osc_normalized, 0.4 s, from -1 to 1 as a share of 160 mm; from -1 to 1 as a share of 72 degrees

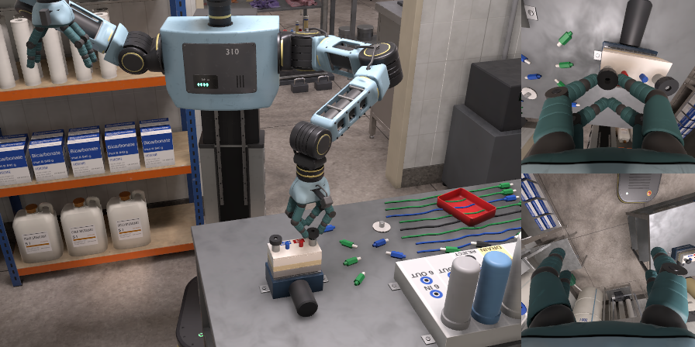R 363 -331 489, 0 0 -100, 0 100 0, 112, tips 19 -66 131, 19 66 131, -19 66 131, -19 -66 131. L 530 228 149, 0 0 -100, 40 -92 -1, 20, tips 19 17 131, 19 -19 131, -19 -6 127, -19 6 127. Base. Camera 1599 171 908, -86 -4 -50, -3 100 -2

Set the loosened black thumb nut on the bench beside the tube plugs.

[0.000, 0.000, 0.000, 0.000, 0.000, 0.000, -1.00, 0.000, 0.000, 0.000, 0.000, 0.000, 0.000, 0.000, 0.000, 0.000, 0.000, 0.000, 0.000, 0.091, -0.051, 0.001, 0.004, -0.003, 0.709, 0.91, 0.000, 0.000, 0.000, 0.000, 0.000, 0.000, 0.000, 0.000, 0.000, 0.000, 0.000, 0.000, 0.000, 0.000, 0.000]
